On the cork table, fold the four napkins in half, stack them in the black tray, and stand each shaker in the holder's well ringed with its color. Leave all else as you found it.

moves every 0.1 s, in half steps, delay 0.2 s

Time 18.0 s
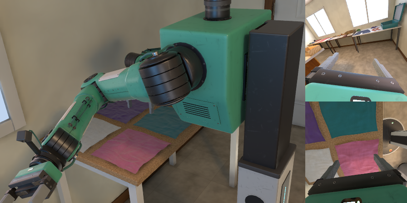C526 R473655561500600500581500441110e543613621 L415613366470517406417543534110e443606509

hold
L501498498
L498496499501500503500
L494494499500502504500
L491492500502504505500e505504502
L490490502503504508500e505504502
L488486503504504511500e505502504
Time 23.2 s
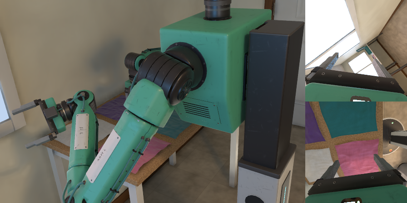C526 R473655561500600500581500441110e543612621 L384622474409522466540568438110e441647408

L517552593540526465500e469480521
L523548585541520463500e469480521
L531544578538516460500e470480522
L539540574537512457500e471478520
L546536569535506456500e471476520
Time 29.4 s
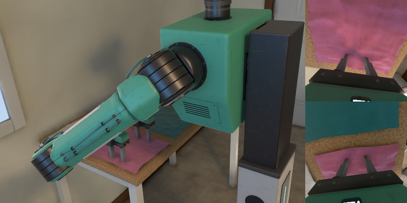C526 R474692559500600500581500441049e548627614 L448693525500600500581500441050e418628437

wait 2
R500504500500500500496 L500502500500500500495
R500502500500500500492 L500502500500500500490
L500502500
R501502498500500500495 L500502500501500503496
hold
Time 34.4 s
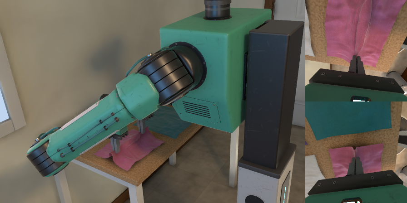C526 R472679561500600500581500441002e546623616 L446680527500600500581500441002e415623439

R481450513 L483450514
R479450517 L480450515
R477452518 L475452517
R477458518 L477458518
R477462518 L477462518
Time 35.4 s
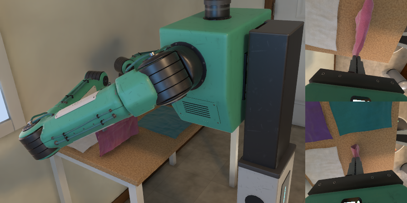C526 R459660570500600500581500441002e538613619 L434660536500600500581500441002e410613446

R489490510e490488502 L488490508
R497494503 L494494504
R500496500
hold
hold
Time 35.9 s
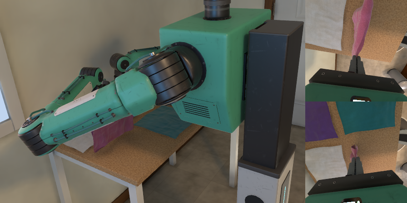C526 R456658572500600500581500441002e536611619 L431659538500600500581500441002e410612447

hold
hold
hold
hold
hold
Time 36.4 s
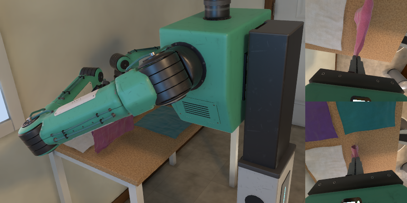C526 R456658572500600500581500441002e536611619 L431659538500600500581500441002e410612447

hold
hold
hold
hold
hold
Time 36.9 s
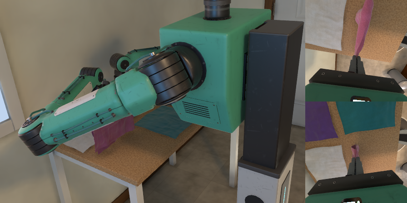C526 R456658572500600500581500441002e536611619 L431659538500600500581500441002e410612447

hold
hold
hold
hold
hold
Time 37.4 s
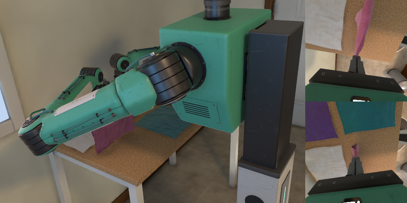C526 R456658572500600500581500441002e536611619 L431659538500600500581500441002e410612447

hold
hold
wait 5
R503502499501500503500 L503502499501500503500
R503508497503500503500 L503506497503500503500
R506514496505500504500 L506512496505500504500
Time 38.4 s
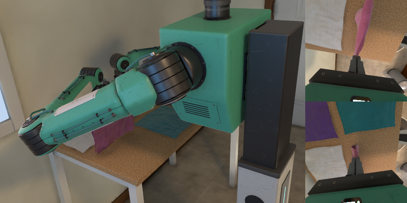C526 R456659572499600500581501441002e536611619 L431660538499600501581501441002e410612447

R507518494504500506500 L507518494504500506500
R509520495504500506500 L510520493504500506500
R510520493504500506500 L510520493505500504500
R512518492504500506500 L510518492504500506500
R514516489506500507500 L514516489506500507500
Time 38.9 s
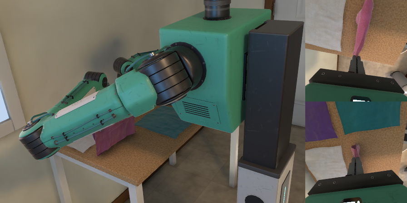C526 R458664571494600504581507441002e539613619 L433665537494600504581507441002e410614445

R519516487506500507500 L519516487506500507500
R523516484506500507500 L521516483506500507500
R525516483506500507500 L523516482505500509500
R526516481506500507500 L526516481505500509500
R526518481506500507500 L529518480506500507500
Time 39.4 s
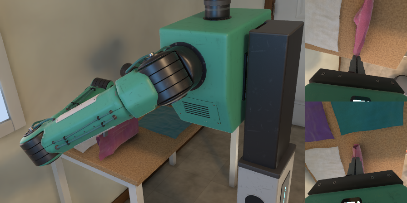C526 R463669567487599509580515442002e543617619 L438669533487599509580516442002e412617441

R527520479507500508500 L527518479506500507500
R527520479507500510500 L527520479507500510500
R530524478507500510500 L529522480507500510500e506512487
R531526481505500509500 L531526479506500507500
R531528479506500507500 L530528478506500507500
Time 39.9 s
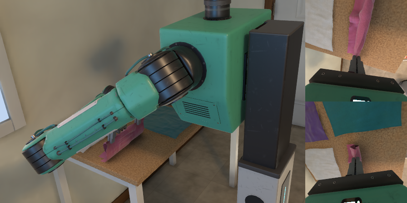C526 R470675562480597515578525443002e548621618 L445675528480597515578525443002e414621437

R530528476507500508500 L530528478507500510500
R530528476507500508500 L530528476507500510500
R530526478507500510500 L530526476507500510500
R531526479505500509500 L529524480507500508500
R530524478506500507500 L529522480506500507500
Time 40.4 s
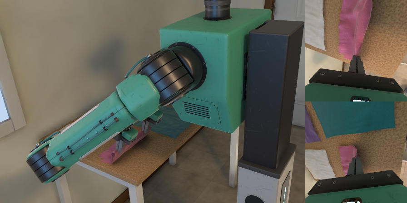C526 R477682557473594520576533445002e553627616 L452682522473594520576533445002e417627433

R530522478505500504500 L530522478504500506500
R530522478505500504500 L530522478502500505500
R529520480504500506500e510512493 L529520480502500505500
R523514484504500506500 L523514484504500506500
R514510489504500506500 L516510490505500504500
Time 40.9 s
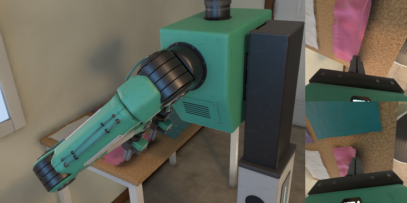C526 R485688551468592523574540446002e557632613 L460689517468592523574539446002e421632430

L507504494
R503500497
hold
hold
R503498499500500500510 L503498497500500500510
R503498497500500500514 L503498497500500500514
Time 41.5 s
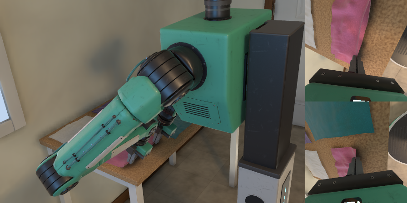C526 R487689550466591525573542447002e558633612 L461690516466591525574542447002e422634429

R503496497 L504496495
R506496496500500500505 L506496496501500503505
R506496496 L506496496
R507496494500500500506 L506496496500500500506
R507494494 L507494494
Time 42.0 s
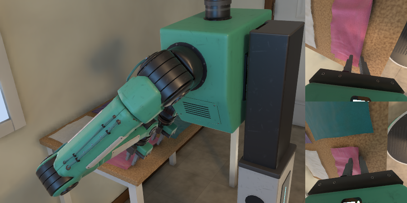C526 R488689549466591525573542447021e558633612 L462690515465590525573543447021e423634429

R507492494 L507492494
R507484494499500497500 L507486494499500497500
R507476494496500494504 L510478493496500494504
R508468493496500494500 L510468493494500493500e489486510
R510460493496500494500 L510460493496500494500
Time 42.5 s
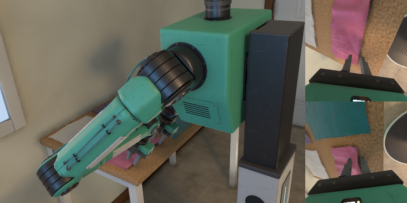C526 R489686548467591524574541446031e557633612 L464687514467591524574541446031e422634429

R509460495496500494500 L507458494495500496500
R506462496494500493504 L506462496494500493504
R497466501494500493500 L499466502494500493500
R487468509493500490500 L488470508493500490500
R474472519493500490500 L474472519493500490500
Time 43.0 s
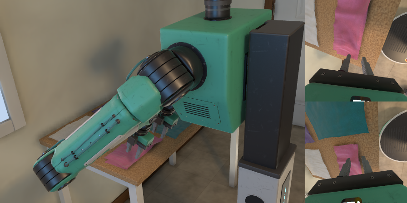C526 R491677547473594520576534445035e555630614 L465678513473594520576534445035e420630432

R462472527493500490504 L462472527493500490504
R449470536493500490500 L451472535493500492500
R442470542493500492500 L442472542493500492500
R437472548493500492500 L435472547493500490500
R433472551493500490504e468464512 L434472549493500490504
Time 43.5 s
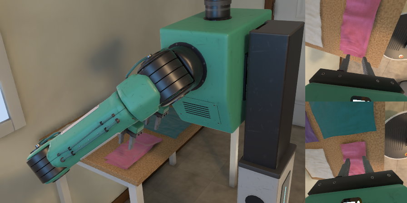C526 R479669555482597513579522443039e550623617 L454670521482597513579522443039e415624435

R429474551493500490500 L431474550493500490500
R430476549493500490500 L431476550493500490500
R435478547493500492500 L435478547493500490500
R440480545494500493505 L441480544494500493505
R450482539494500493500 L449482536494500493500
